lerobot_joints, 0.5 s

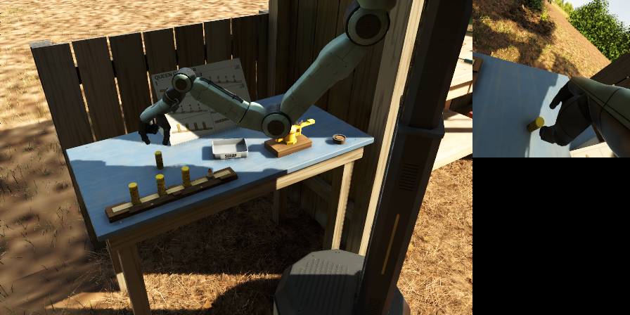R joints -12 30 89 1 -82 -2, 738 167 958, 0 0 -100, 97 24 0, 28, tips 20 24 149, 20 89 150, 8 52 89, -13 48 80. Torso joints 671. Base. Camera -4 1171 1641, 33 -78 -53, -93 -38 -2
{"j1.pos": -12.3, "j2.pos": 30.4, "j3.pos": 88.8, "j4.pos": 1.1, "j5.pos": -82.0, "j6.pos": -1.7, "grip.pos": 24, "thumb_x.pos": 19.5, "thumb_y.pos": 23.5, "thumb_z.pos": 148.5, "index_x.pos": 19.8, "index_y.pos": 89.1, "index_z.pos": 150.2, "middle_x.pos": 8.0, "middle_y.pos": 52.1, "middle_z.pos": 89.4, "ring_x.pos": -13.1, "ring_y.pos": 48.3, "ring_z.pos": 79.8, "t1.pos": 671.0, "forward.pos": 0.0, "left.pos": 0.0, "turn_left.pos": 0.0}

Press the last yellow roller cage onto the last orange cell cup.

{"j1.pos": -12.2, "j2.pos": 30.4, "j3.pos": 88.8, "j4.pos": 1.2, "j5.pos": -82.0, "j6.pos": -1.7, "grip.pos": 84, "thumb_x.pos": 19.4, "thumb_y.pos": -9.3, "thumb_z.pos": 148.6, "index_x.pos": 27.9, "index_y.pos": 121.3, "index_z.pos": 150.5, "middle_x.pos": 5.5, "middle_y.pos": 111.8, "middle_z.pos": 149.8, "ring_x.pos": -13.1, "ring_y.pos": 48.2, "ring_z.pos": 79.6, "t1.pos": 671.0, "forward.pos": 0.3, "left.pos": 0.0, "turn_left.pos": 0.0}
